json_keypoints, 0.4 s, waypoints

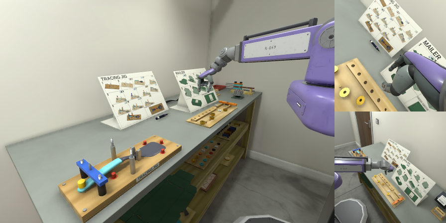R 527 -299 164, -1 4 -100, 99 11 -1, 18, tips 15 21 122, 15 73 123, 6 36 87, -9 32 78, -18 32 70. Base. Camera 282 664 358, 43 -84 -32, -89 -46 -1
{"arm": {"points": [528.4, -303.3, 283.5, 507.9, -301.1, 163.8, 546.2, -296.8, 163.5], "thumb": [15.0, 21.2, 122.0], "index": [15.1, 73.3, 123.0], "middle": [6.4, 36.1, 87.3], "ring": [-8.6, 31.6, 77.9], "little": [-18.3, 31.7, 69.8]}, "base": [0.0, 0.0, 0.000]}

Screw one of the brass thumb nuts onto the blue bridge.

{"arm": {"points": [451.7, -392.1, 280.0, 432.3, -390.5, 160.0, 470.6, -391.0, 159.9], "thumb": [14.9, 20.8, 121.7], "index": [15.1, 73.8, 123.0], "middle": [6.3, 36.1, 86.6], "ring": [-8.8, 31.1, 76.7], "little": [-18.0, 31.9, 70.3]}, "base": [0.1, 0.1, 0.000]}
